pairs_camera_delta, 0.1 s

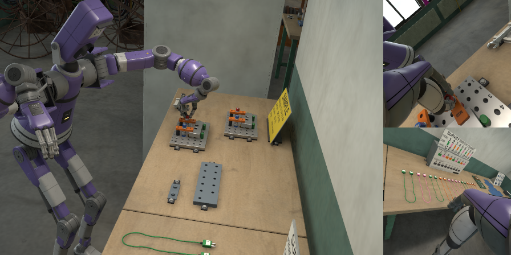R -446 53 1158, -7 87 48, 64 41 -65, 96, tips 15 -12 123, 21 106 124, 4 106 125, -13 107 122. L -20 -62 1900, -8 87 48, 94 22 -26, 9, tips 15 -34 124, 23 -57 125, 6 -60 126, -10 -43 56. Base. Camera 954, 7 -87 -48

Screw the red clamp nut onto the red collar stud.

R: position x=+0 y=+0 z=+0 thumb thumb_x=+0 thumb_y=+0 thumb_z=+0 | L: position x=+0 y=+2 z=-1 rotation rx=+0.2 ry=-2.6 rz=-1.4 grip=+2 thumb thumb_x=+0 thumb_y=+1 thumb_z=+0 index index_x=+0 index_y=-1 index_z=+0 middle middle_x=+0 middle_y=-1 middle_z=+0 ring ring_x=+0 ring_y=+0 ring_z=+0 | base forward=+0 left=+0 turn_left=+0.0
